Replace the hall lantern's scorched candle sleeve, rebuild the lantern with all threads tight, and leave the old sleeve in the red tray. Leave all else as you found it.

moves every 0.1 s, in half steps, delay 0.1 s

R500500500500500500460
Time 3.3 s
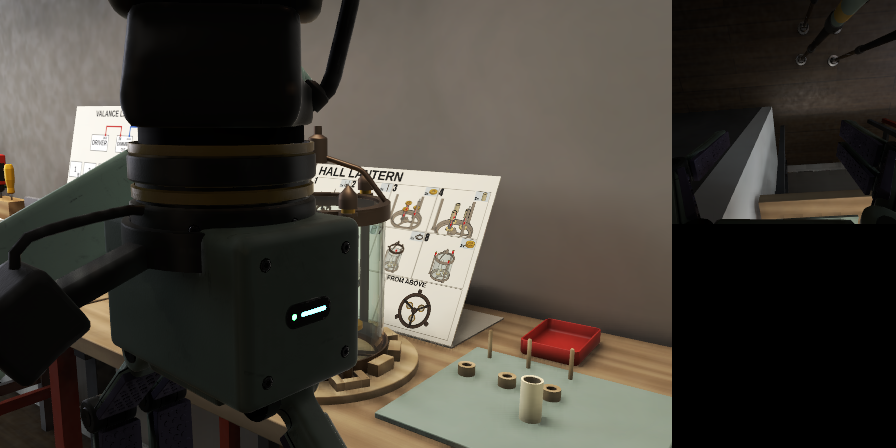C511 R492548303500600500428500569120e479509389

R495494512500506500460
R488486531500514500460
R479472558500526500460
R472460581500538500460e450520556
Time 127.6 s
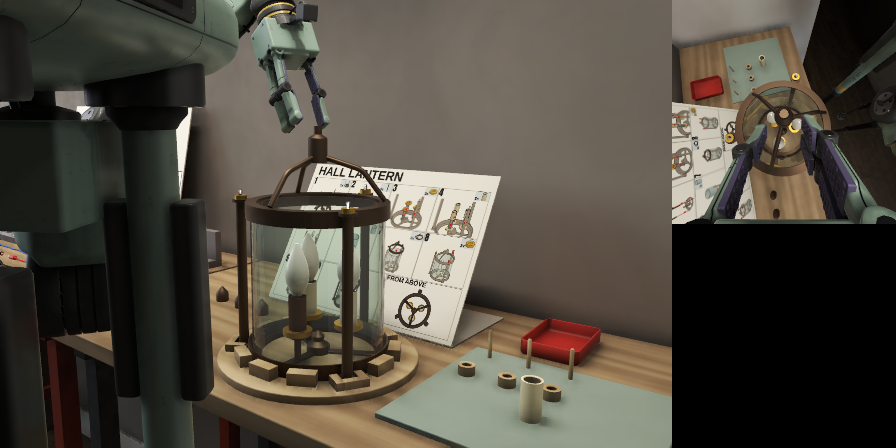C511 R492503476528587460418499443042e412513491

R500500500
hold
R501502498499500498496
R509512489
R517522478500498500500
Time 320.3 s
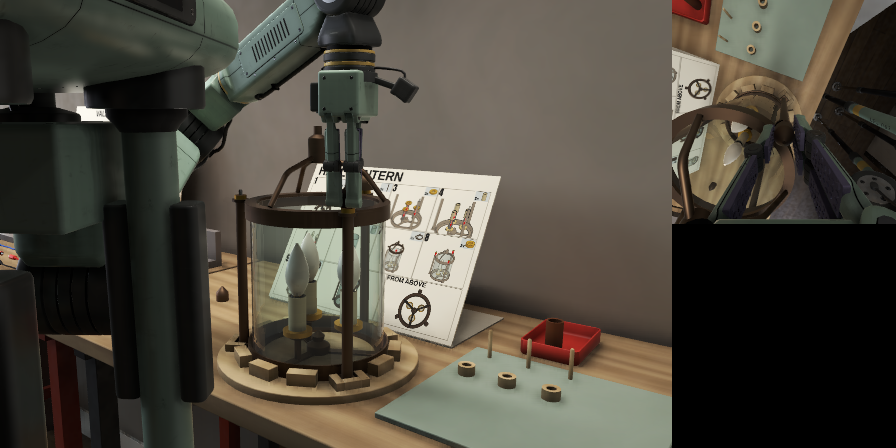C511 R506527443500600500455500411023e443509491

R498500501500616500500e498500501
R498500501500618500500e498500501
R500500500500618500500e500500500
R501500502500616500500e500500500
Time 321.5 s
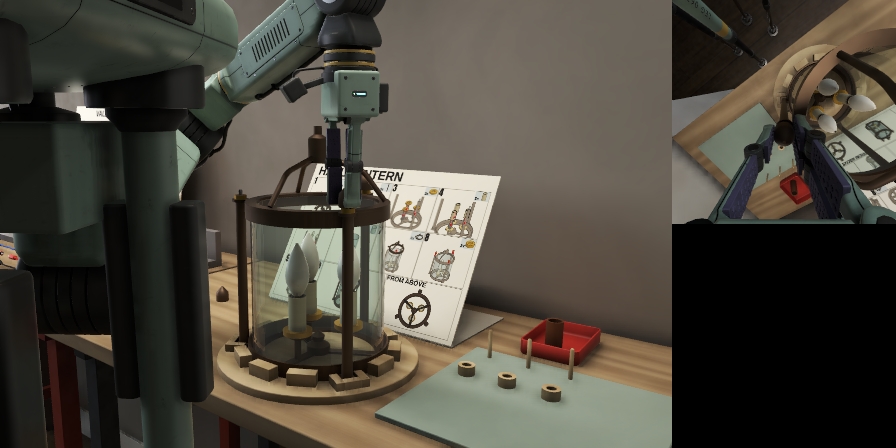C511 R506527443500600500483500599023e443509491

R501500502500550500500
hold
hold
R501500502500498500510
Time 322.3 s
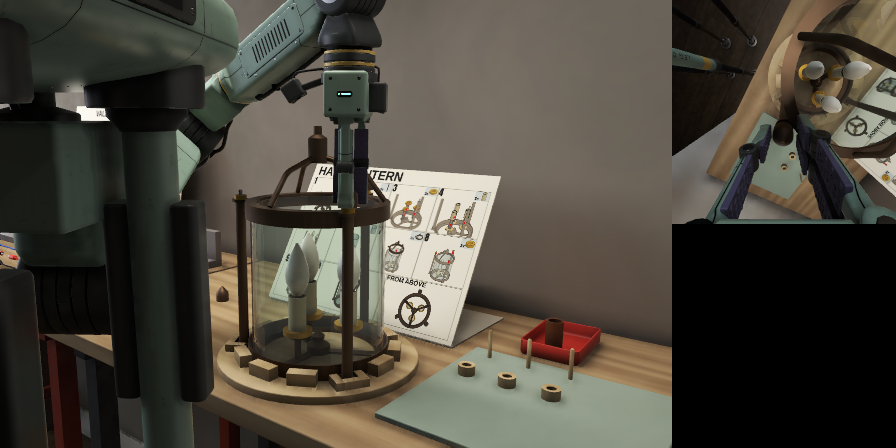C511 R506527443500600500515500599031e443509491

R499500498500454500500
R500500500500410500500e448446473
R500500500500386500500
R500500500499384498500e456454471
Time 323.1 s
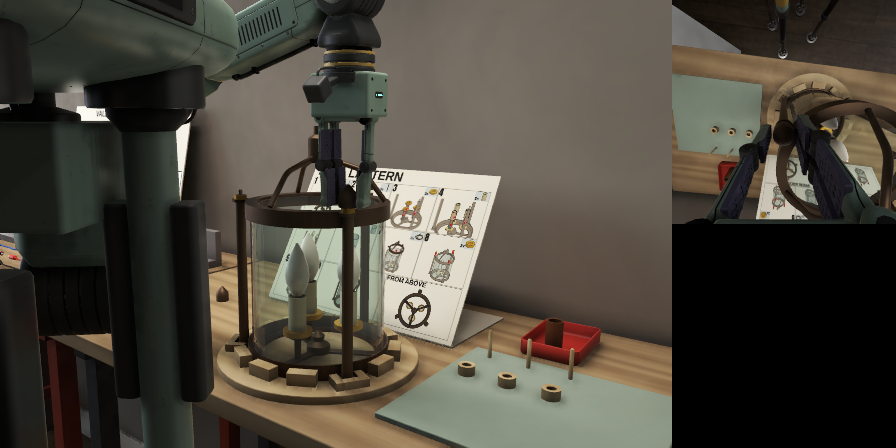C511 R506527443500600500411500545031e433498485

R500500500500382500500e502502501
R500500500500382500500e502502501
R500500500500382500500e502502501
R500500500500384500500e502502501
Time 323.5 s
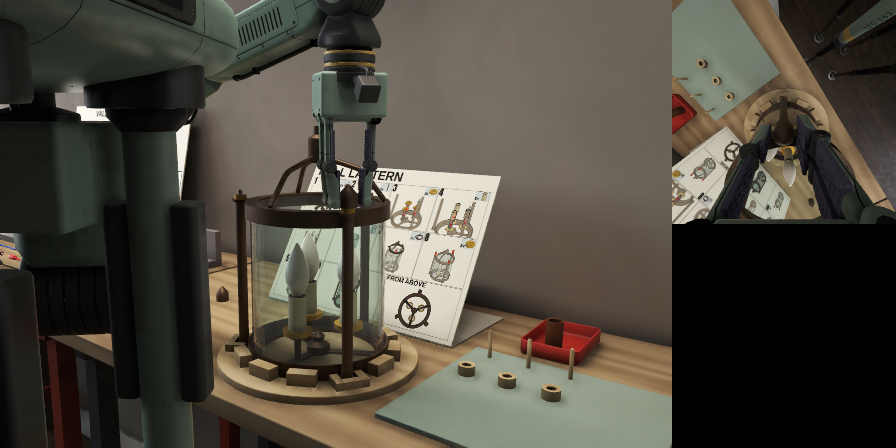C511 R506527443500600500407500463031e433498485

R500500500500384500500e502502501
R500500500502384499500e502502501
R500500500502384499500e502502499
R500500500500384500500e496494495
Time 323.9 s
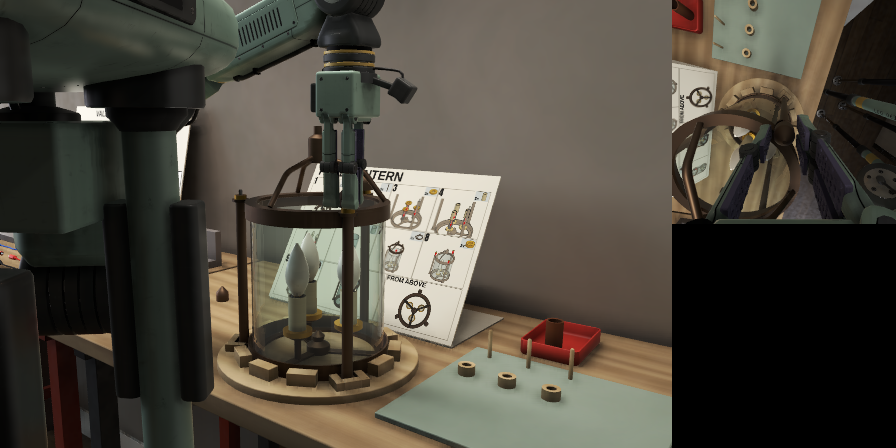C511 R506527443500600500465500406031e433498486

R500498500500384500500e494494495
R500498500500384500500e498498499
R500500500500386500500e501502502
R500500500500384500500e501502502
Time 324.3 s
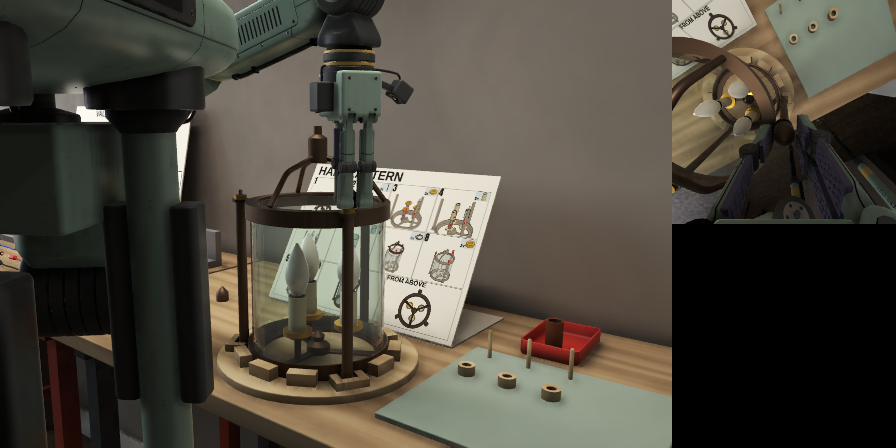C511 R506527443500600500546500411031e433498485

R500500500500384500500e501502502
R500500500500380500500e501502502
R500500500500382500500e502502501
R500502500500384500500e502502501
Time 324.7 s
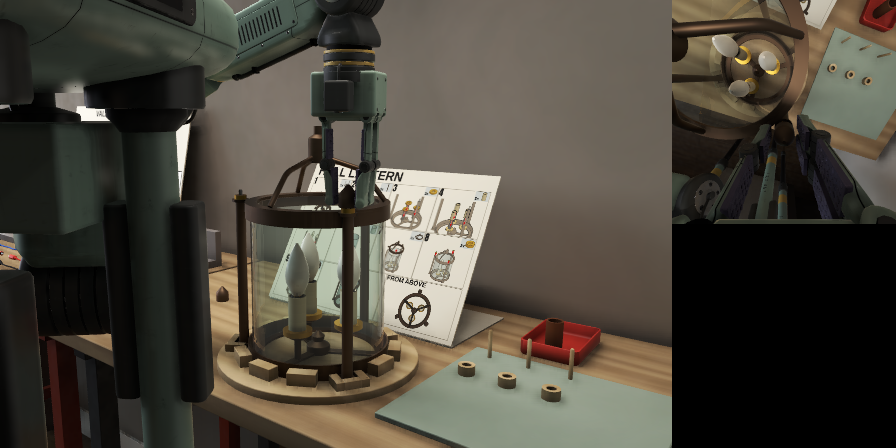C511 R506527443500600500597500474031e433498485

R500500500500382500500e489486491
R500500500500388500500e477470478
R500500500500428500500
R500500500500472500500
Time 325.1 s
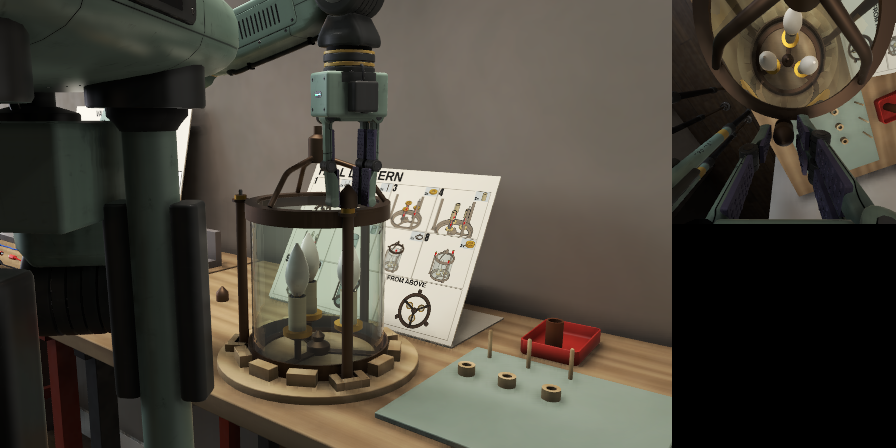C511 R506527443500600500586500551031e431495483

hold
hold
R499500498500500500488
hold
R500500500
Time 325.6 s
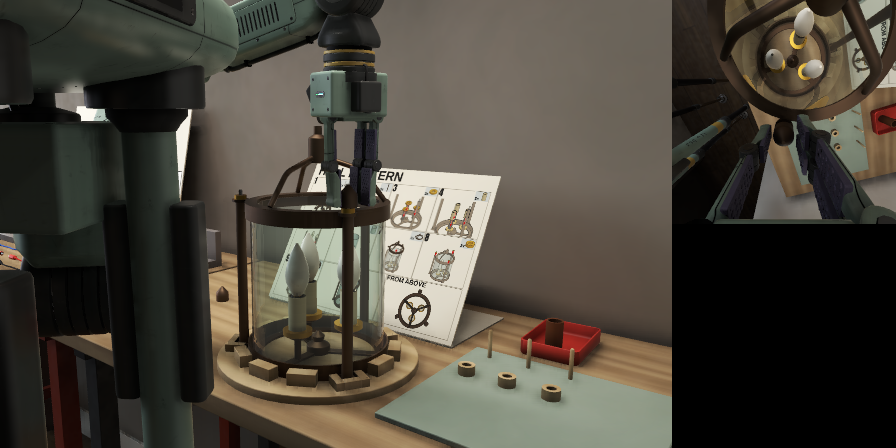C511 R506527443500600500583500555031e429493482

hold
hold
hold
R500500500500508500495
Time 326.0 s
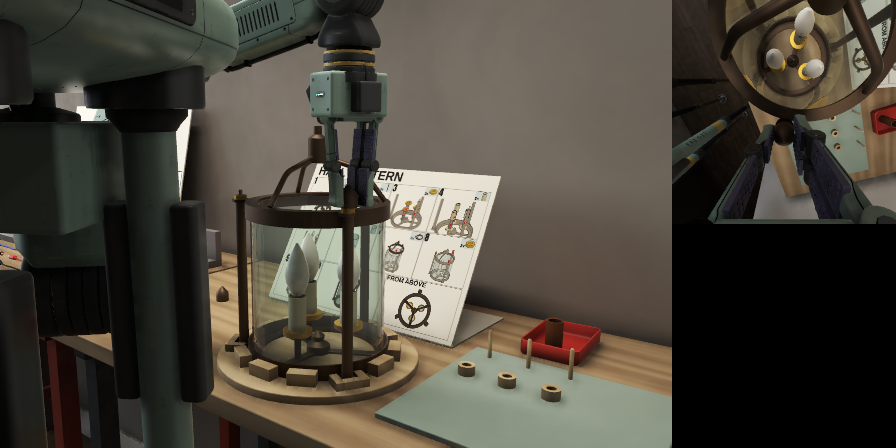C511 R506527443500600500583500555023e429493482

R500500500500548500500e526532524
R500500500500590500500
R500500500500612500500e559570545
R500500500500618500500
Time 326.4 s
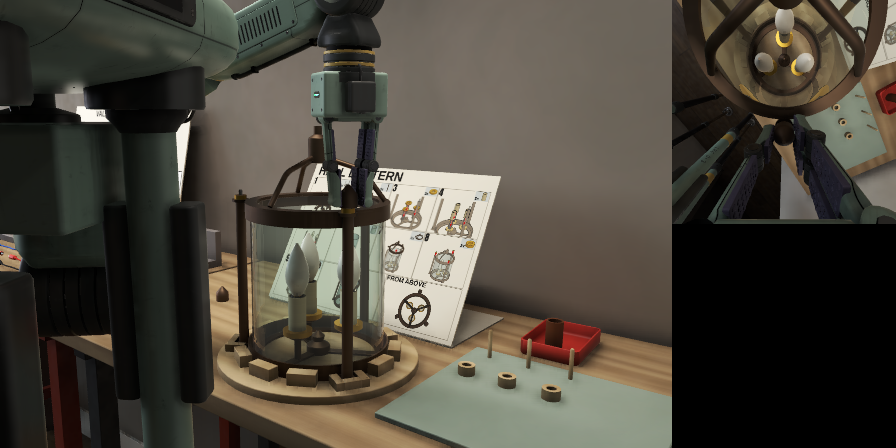C511 R506527443500600500596500526023e434499486

R501500502498616501500e547550524
R501500502498614501500e521522508
R500500500500618500500e507506502
R500500500500620500500e502498499
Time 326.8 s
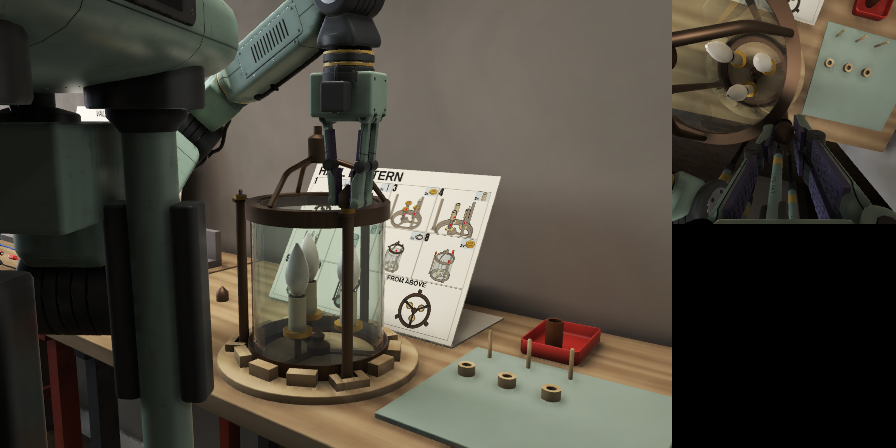C511 R506527443500600499585500447023e443509491

R500500500500618500500e499496498
R500500500500616500500e499496498
R500500500500618500500e499498498
R500500500500618500500e500500500
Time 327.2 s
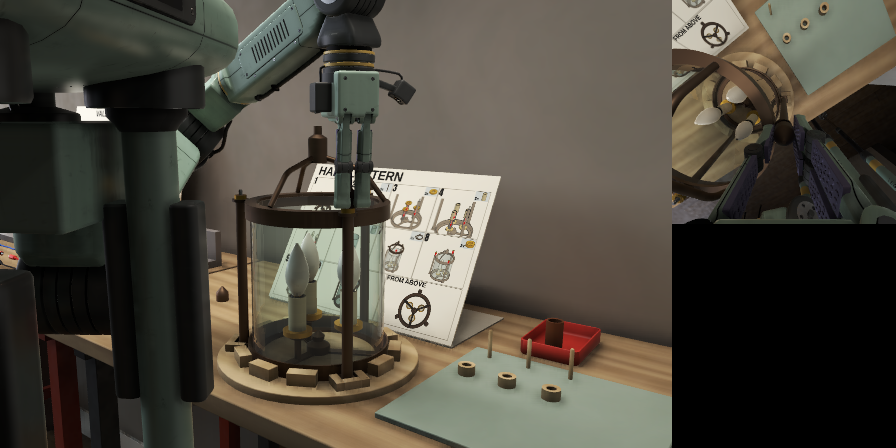C511 R506527443500600499517500401023e443509491

R500500500500616500500e500500500
R500500500500616500500e500498500
R500500500500618500500e500500500
R500500500500618500500e500500500
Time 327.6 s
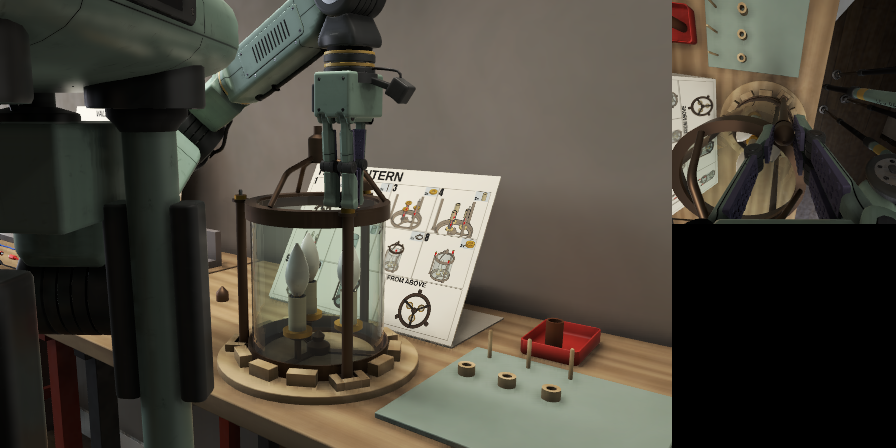C511 R506527443500600500438500422023e443509491

R500500500500618500500e498500501
R500500500500618500500e498500501
R500500500500616500500e498500501
R500500500500616500500e498500501
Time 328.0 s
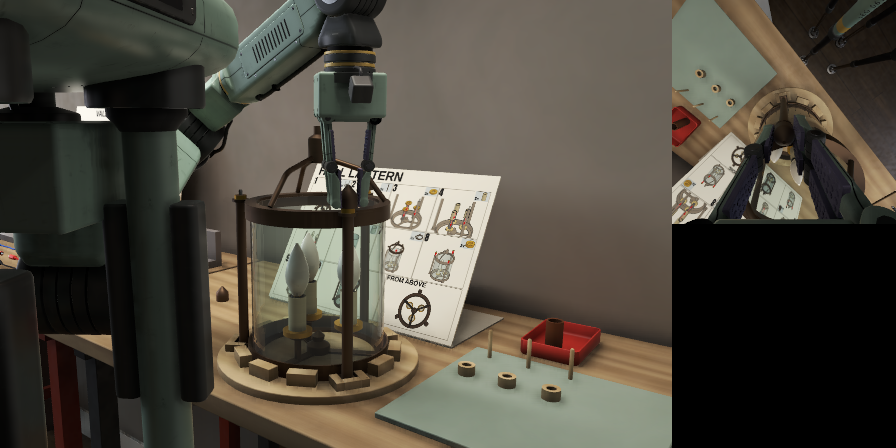C511 R506527443500600500400500495023e444509491

R500500500500618500500e498500501
R500500500500616500500e498502501
R500500500500616500500e498502501
R500500500498618501500e498500501
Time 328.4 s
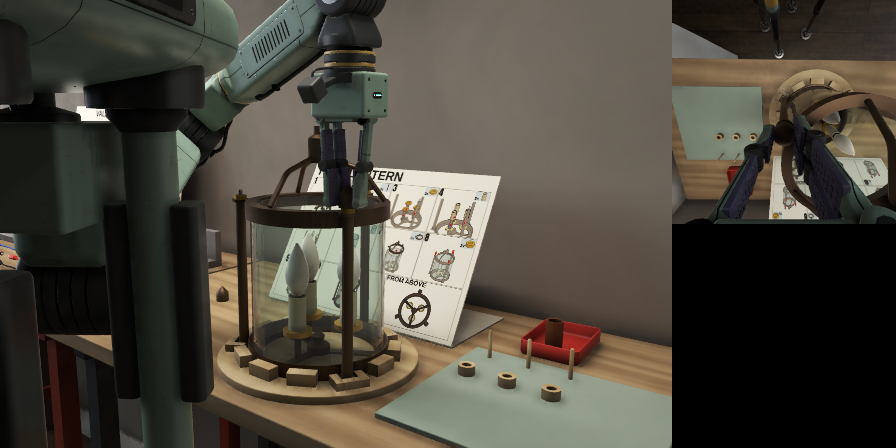C511 R506527443500600500429500570023e443509491

R500500500498620501500e498500501
R500500500500610500500e498500501
R500500500500570500500
R500500500500526500500e499502502
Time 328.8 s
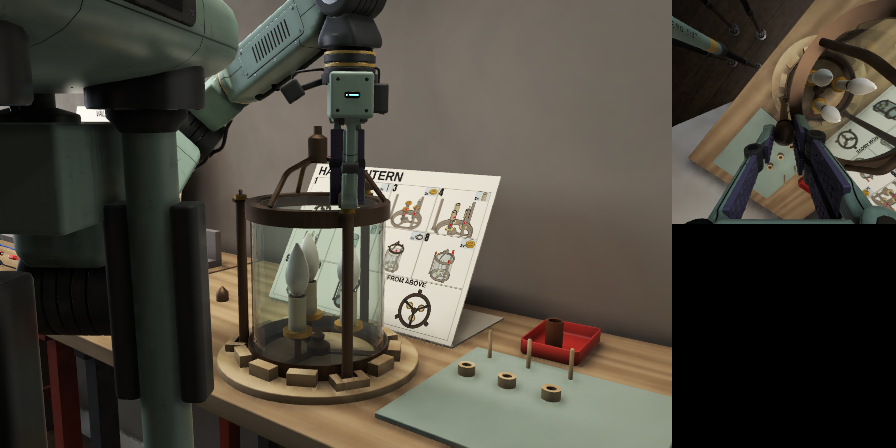C511 R506527443500600500504500600023e443509491

hold
hold
R501500502498500501510
R501500502500500500508
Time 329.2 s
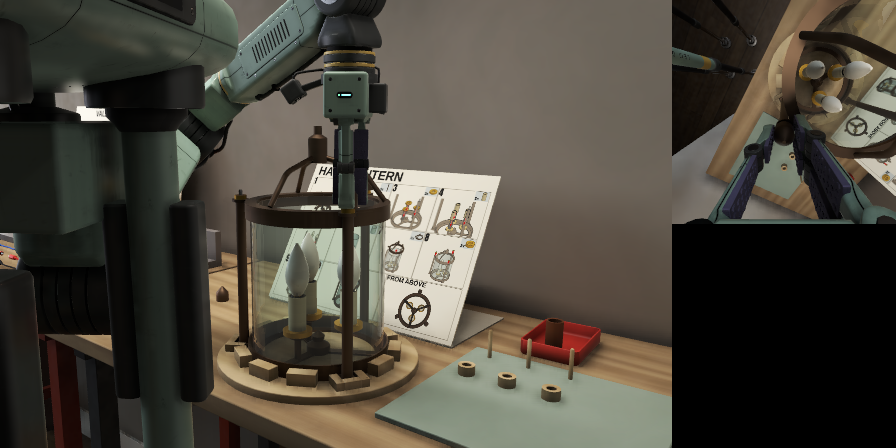C511 R506527443500600500515500599023e443509491

hold
hold
R499500498500492500500
R500500500500456500500
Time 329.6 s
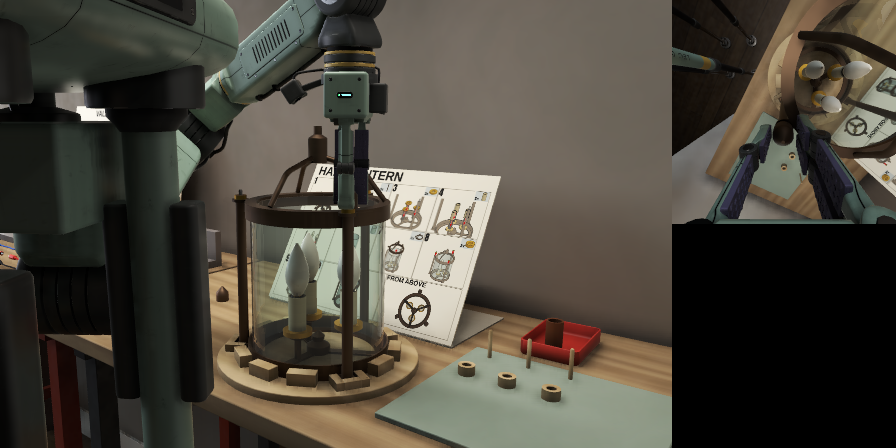C511 R506527443500600500515500599031e444509491

R500500500500416500500e452450477
R500498500499396498500
R500500500499390498500e457456475
R500500500500390500500e480480487
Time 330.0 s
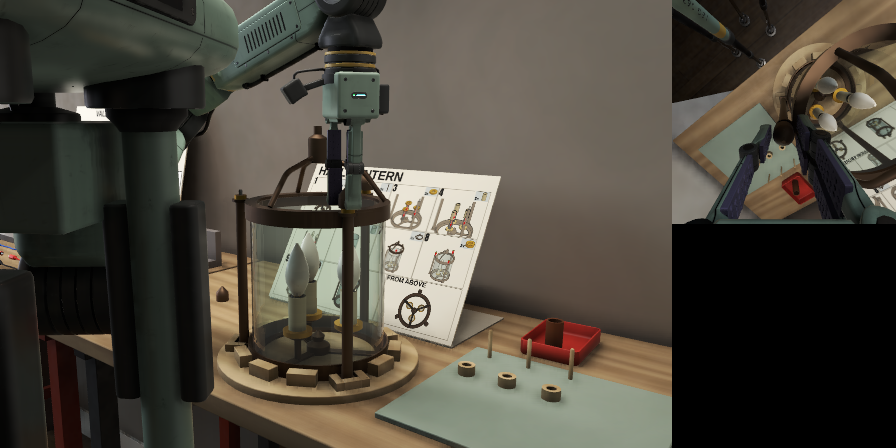C511 R506527443500600500466500594031e436501487

R500500500500390500500e494494495
R500500500500392500500e501504502
R500500500499392498500e504508505
R500500500500390500500e498498499
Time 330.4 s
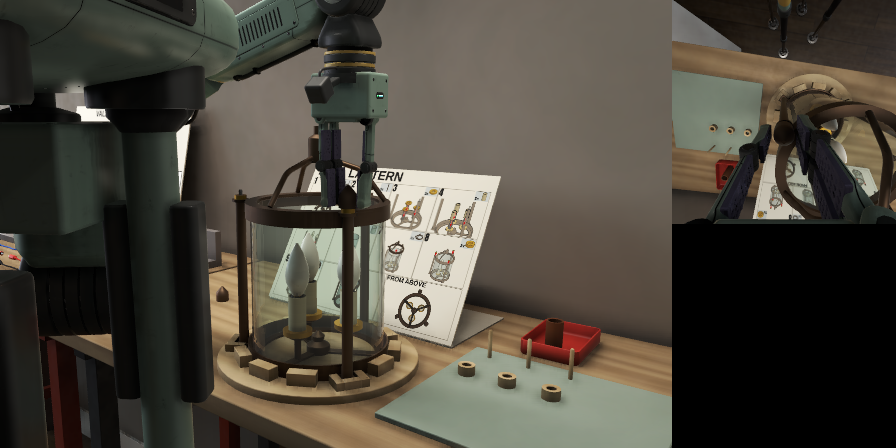C511 R506527443500600500409500542031e433498485

R500500500500390500500e495496497
R500500500500392500500e500500500
R500500500500388500500e498500501
R500500500500390500500e498496499
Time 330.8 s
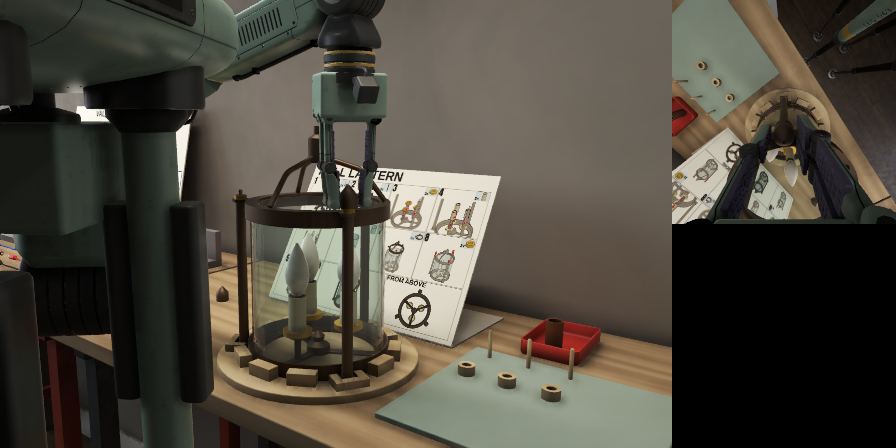C511 R506527443500600500406500466031e433498485

R500500500500390500500e498500501
R500500500500390500500e503504503
R500500500500390500500e503506503
R500500500500390500500e499500498
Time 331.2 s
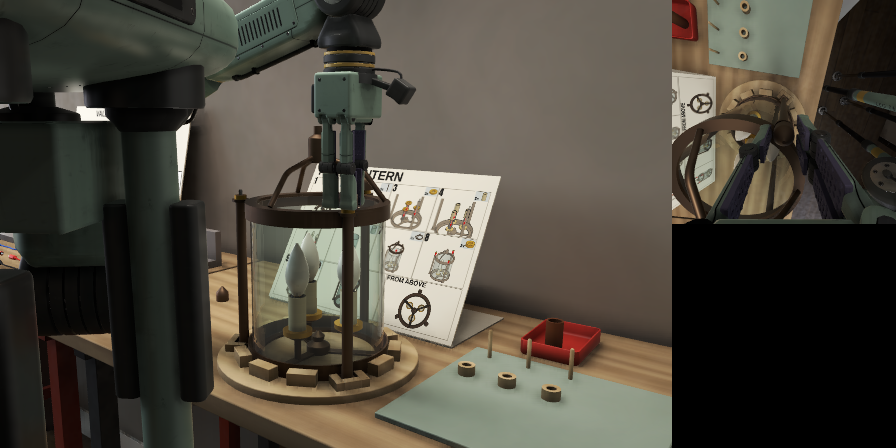C511 R506527443500600500458500409031e433498485

R500500500500390500500e499500498
R500498500500388500500e502502501
R500500500500392500500e506504505
R500500500500392500500e498496499
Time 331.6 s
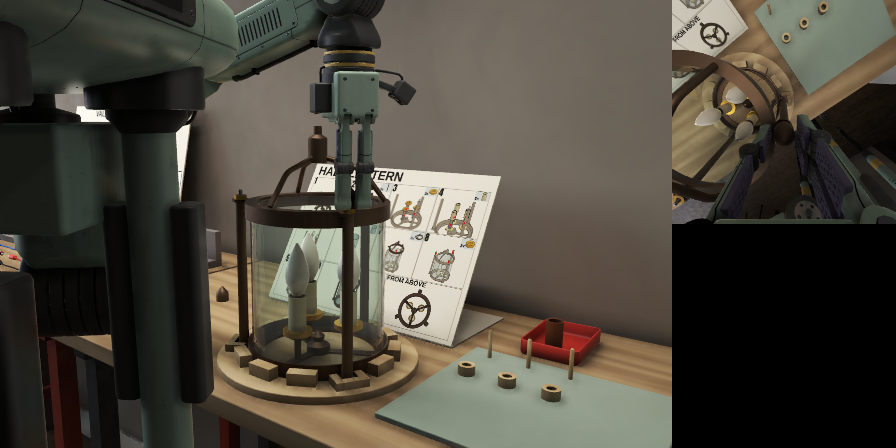C511 R506527443500600500535500406031e433498485

R500500500500390500500e497494497
R500500500500390500500e501500498
R500500500500398500500e502502501
R500500500500432500500
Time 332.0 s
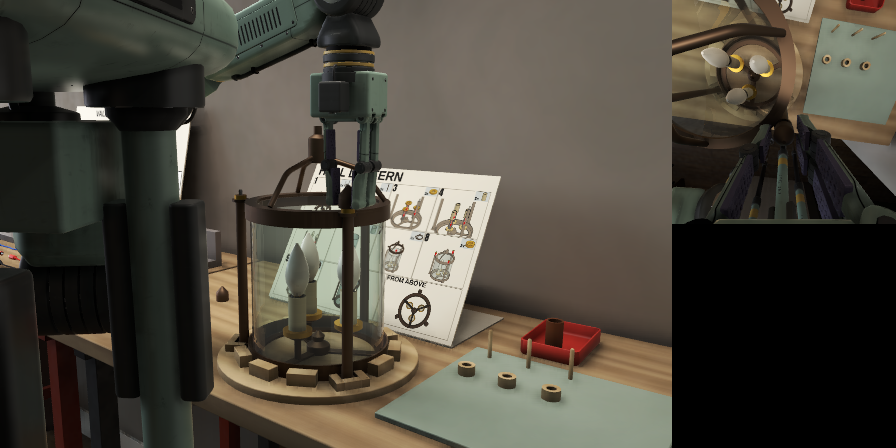C511 R506527443500600500591500458031e433498485

hold
R500500500501496502500
hold
R500500500500500500500
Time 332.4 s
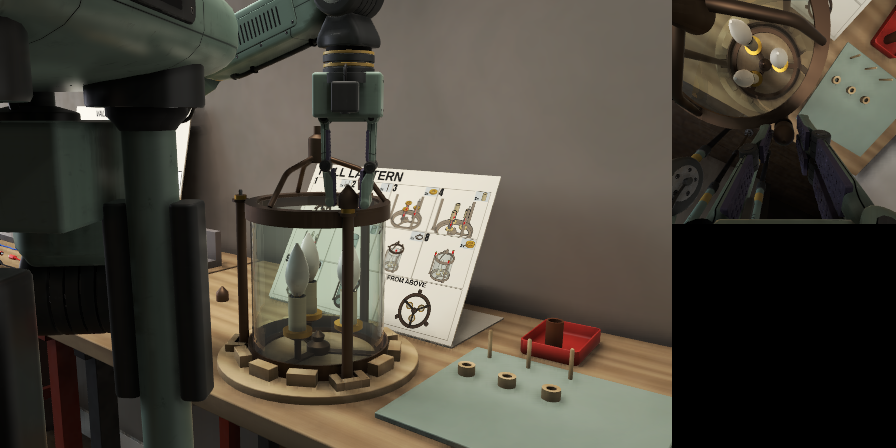C511 R506527443500600500599500487031e432497485

R500500500500500500484
Re503506503
hold
hold
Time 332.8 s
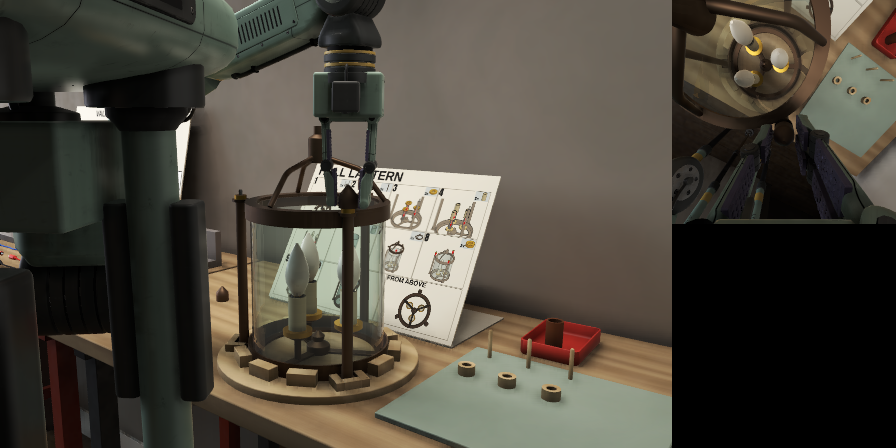C511 R506527443500600500599500487026e433497485

hold
R500500500
hold
hold
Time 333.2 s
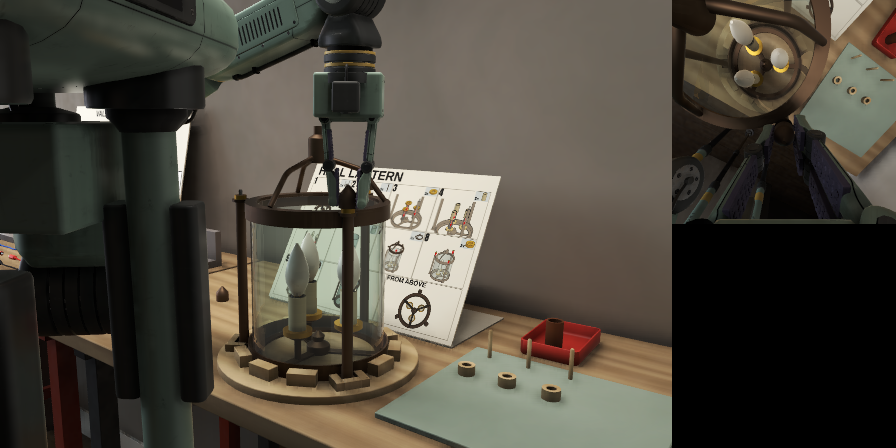C511 R506527443500600500599500487023e433498485

R500500500500508500490
R500500500500544500500
R500500500500584500500
R500500500500604500500
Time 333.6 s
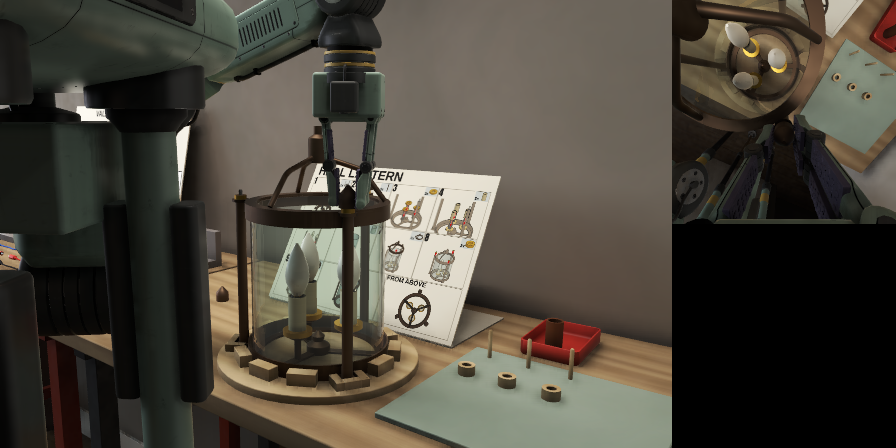C511 R506527443500600500597500475023e435500486

R500500500500608500500e531536520
R500500500500608500500e512514507
R500500500500610500500e502504501
R500500500500608500500e498500501
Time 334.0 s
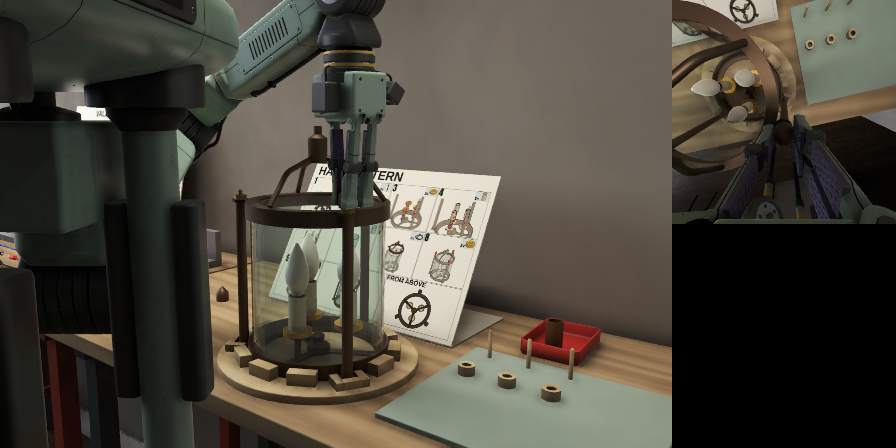C511 R506527443500600500552500415023e441507490

R500500500500608500500e496496499
R500500500500608500500e500500500
R500500500500608500500e500502500
R500500500500610500500e509510504
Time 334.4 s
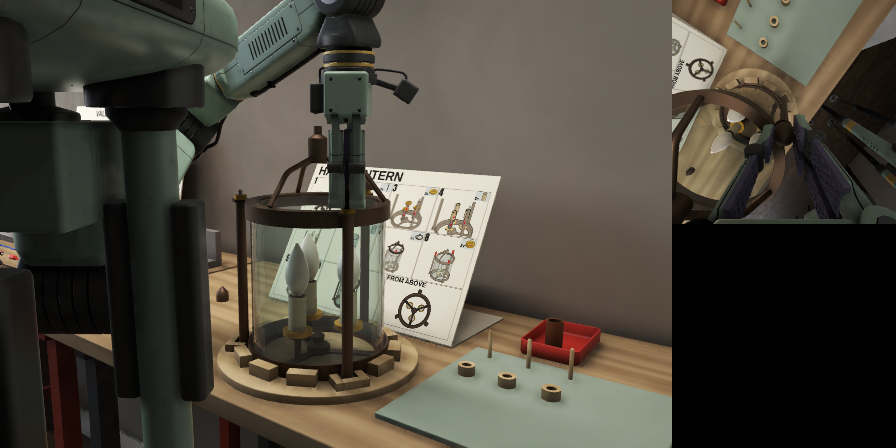C511 R506527443500600500478500403023e441507490

R500500500500610500500e514514506
R500500500500612500500e512512505
R500500500500610500500e504504501
R501500502500610500500e500500500
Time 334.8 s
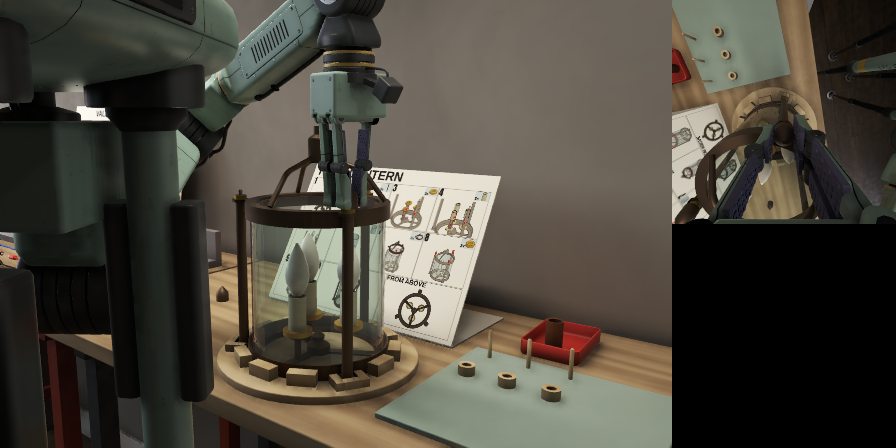C511 R506527443500600500415500447023e443509491

R501500502500608500500e500500500
R501500502500610500500e500500500
R501500502500608500500e500500500
R501500502500600500500e500500500
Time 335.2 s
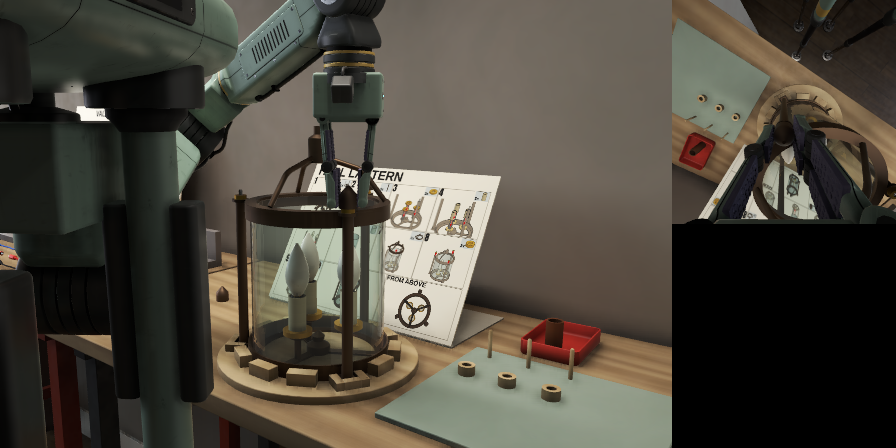C511 R506527443500600500403500523023e443510491

R501500502502594499500e500500500
R501500502502582499500e498500501
R500500500500574500500e498500501
R500500500500562500500e498500501
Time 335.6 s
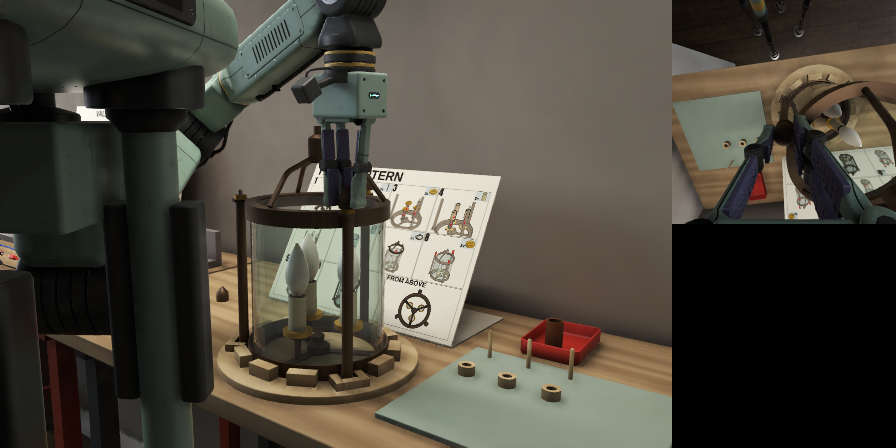C511 R506527443500600500437500577023e444509491

R500500500499554498500e499504502
R498500501500536500500e501504502
R499500502501522502500
R499500502501514502500e502498499
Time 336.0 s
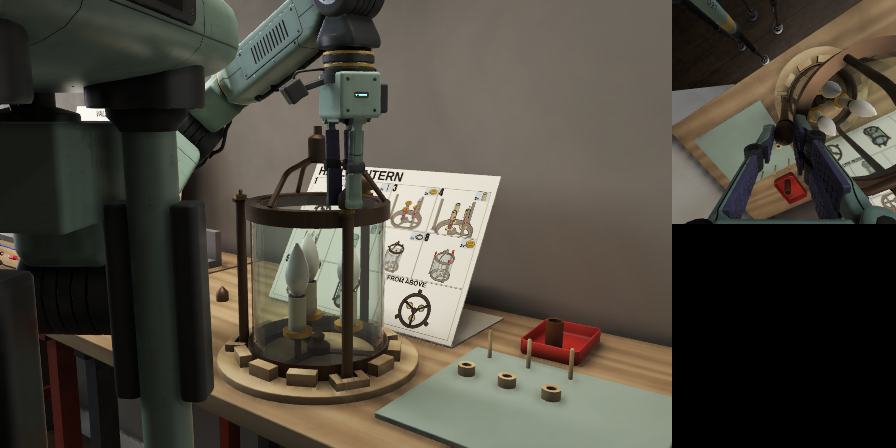C511 R506527443501600500468501595023e443510491

R501500502500512500500
R501500502502510499500
R501500502502510501500e501498498
hold
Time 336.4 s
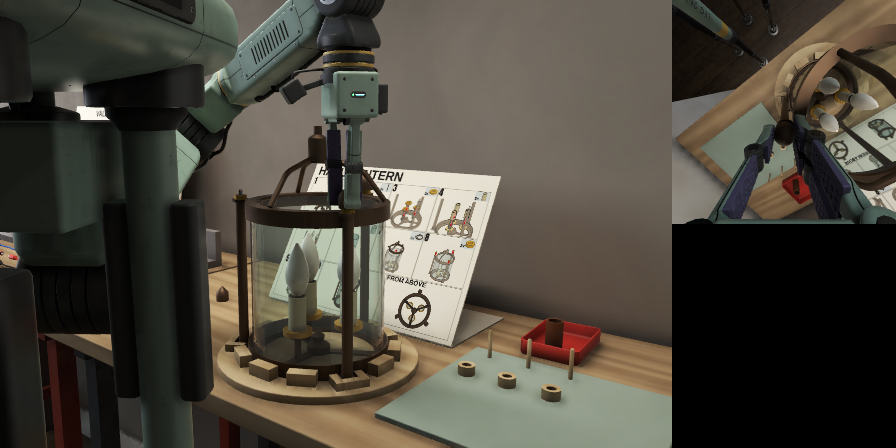C511 R506527443501600499476501597023e443510492

hold
hold
R501500502502502499513
hold
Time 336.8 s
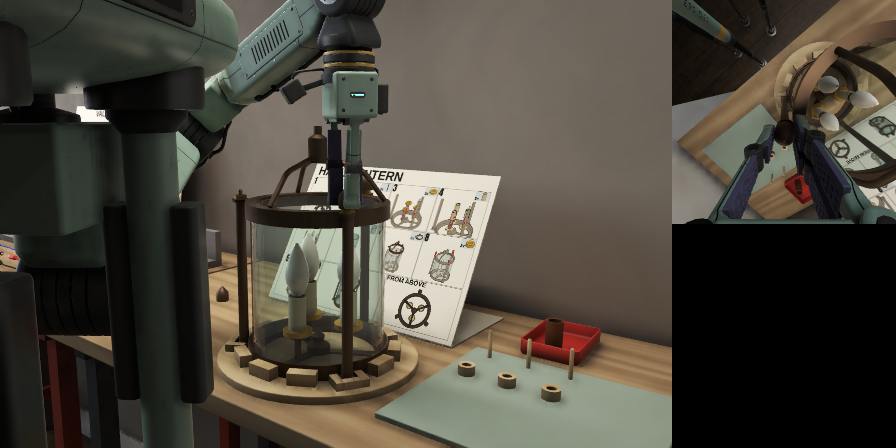C511 R506527443500600499478501597023e443510491

hold
hold
hold
hold
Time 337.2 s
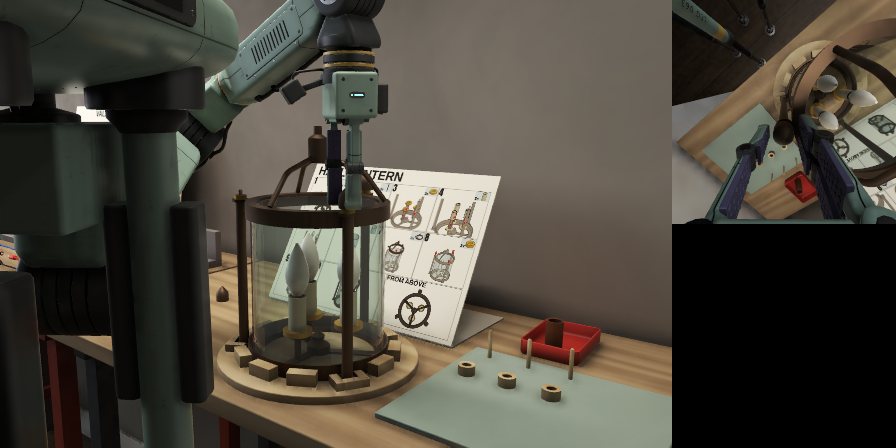C511 R506527443500600500479500598036e443510491

R500474500e492472488
R498446501500498500500e480448475
R487432504501482498503e464440469
R473438514503462495500e445448470
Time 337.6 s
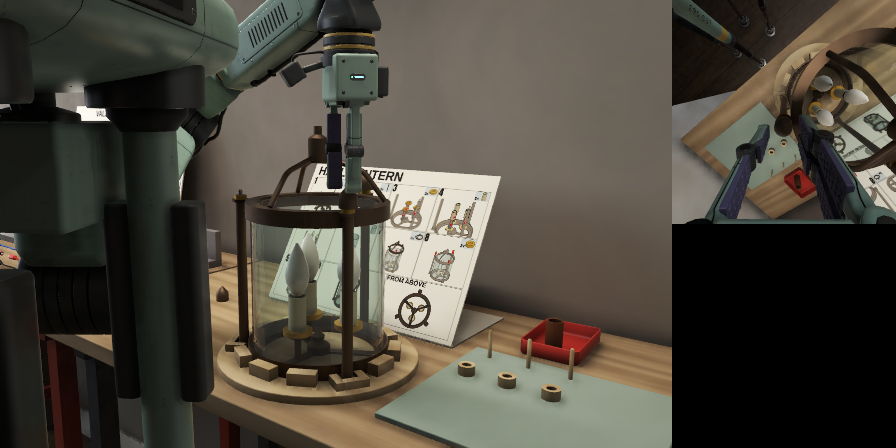C511 R506520443501600500477500597036e442505489

R444456531501442496500e412464476
R416472547499426498500e378478475
R395492560500416500500e358494471
R390508565498412501500e356506463
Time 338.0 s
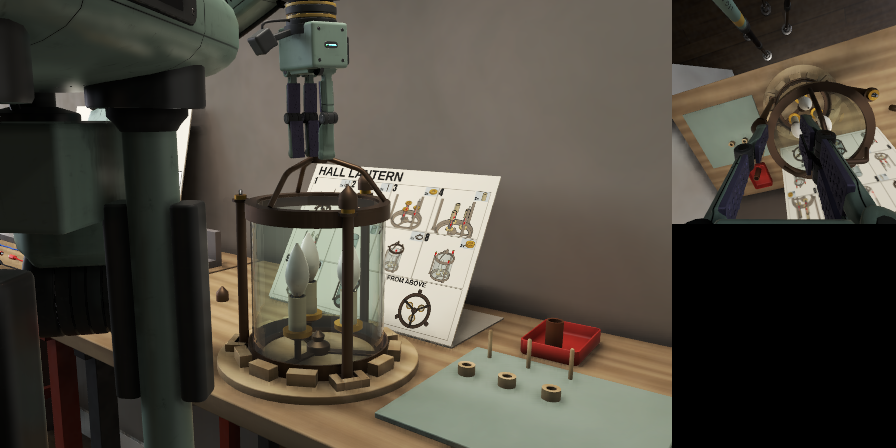C511 R493512451503600502437501578039e424496484

R393520569497410503500e362514457
R394526573495410504500e372518448
R407532579497410503500e390520445
R420538590499410502500e411518447
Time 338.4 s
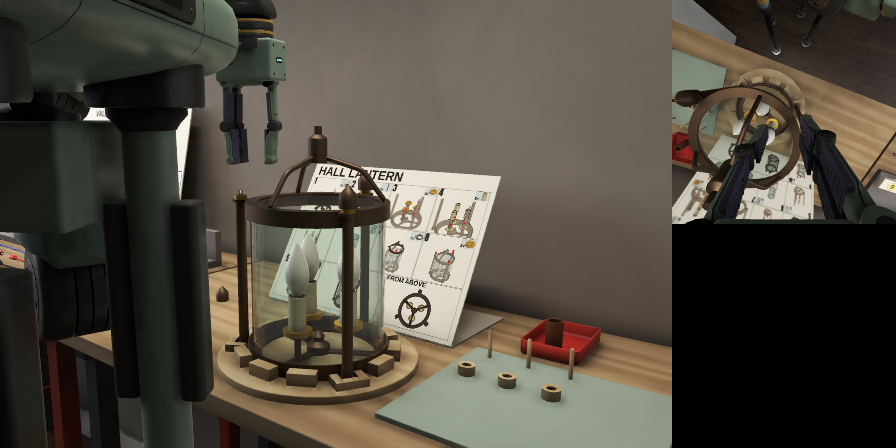C511 R471516465501600500403501525039e395499475

R450548600499412502500e442508459
R473558608501412502500e468498470
R487570606501412502500e484494480
R487580604502410501500e488500489
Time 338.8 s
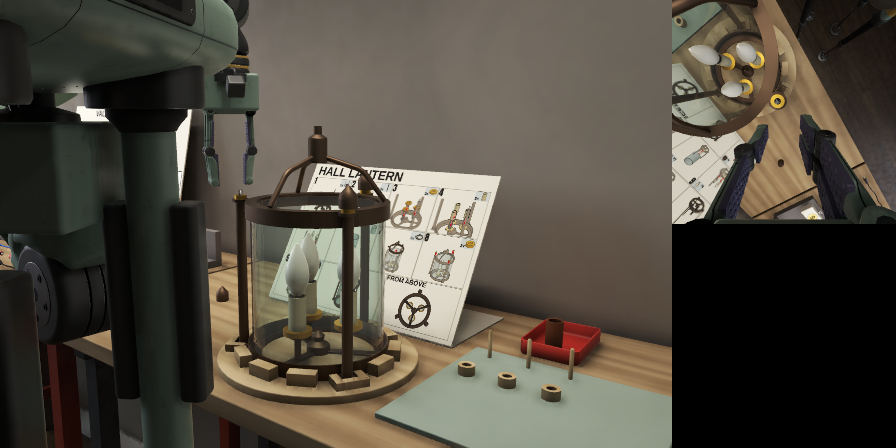C511 R462527486500600499407500462039e382501466

R479586600502410501500e488524508
R472590598502408501500e487530512
R467590595502408499500e485544519
R466588591504408499500e487544520
